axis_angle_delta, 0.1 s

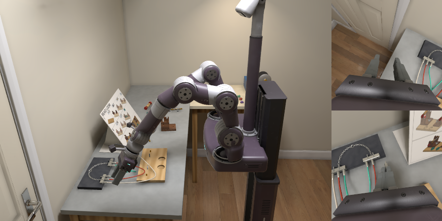R 582 -157 87, 64 -16 -75, -22 -97 1, 3. L 546 260 207, 52 21 -82, 30 -95 -6, 41. Base. Camera 226 1294 1021, 8 -90 -43, -100 -7 -4

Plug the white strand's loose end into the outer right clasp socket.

right position: 2.5 1.3 -2.4; rotation: 0.06 -0.05 1.00 8.5; gripper: 0.0
left position: 0.0 0.0 0.0
